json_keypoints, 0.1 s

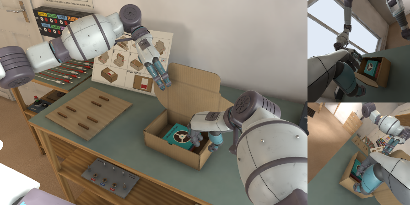R 618 -283 104, 22 10 -97, 6 99 11, 27, tips 21 33 154, 30 79 155, 6 82 154. L 740 -47 207, 16 -36 -92, 65 74 -18, 65, tips 21 -15 153, 30 -100 154, 6 -101 155. Base. Camera 56 -500 710, 66 47 -59, 54 -84 -6
{"right": {"points": [591.3, -294.5, 220.5, 617.0, -306.2, 101.5, 619.6, -259.5, 106.8], "thumb": [21.2, 32.8, 153.6], "index": [30.0, 78.7, 155.0], "middle": [5.9, 81.7, 154.4]}, "left": {"points": [721.4, -4.0, 317.9, 767.9, -15.5, 199.9, 712.6, -78.3, 214.9], "thumb": [21.3, -15.2, 153.2], "index": [29.7, -100.5, 154.5], "middle": [6.2, -100.9, 154.6]}, "base": [0.0, 0.0, 0.000]}

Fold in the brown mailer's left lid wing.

{"right": {"points": [594.2, -294.6, 207.5, 620.0, -301.6, 89.0, 622.2, -264.2, 93.3], "thumb": [21.2, 37.8, 153.6], "index": [30.0, 72.7, 155.0], "middle": [5.9, 76.7, 154.4]}, "left": {"points": [721.3, -5.4, 309.9, 768.0, -16.8, 191.9, 712.5, -79.9, 206.9], "thumb": [21.4, -14.8, 153.3], "index": [29.7, -100.7, 154.5], "middle": [6.3, -100.8, 154.6]}, "base": [0.1, -0.1, 0.000]}
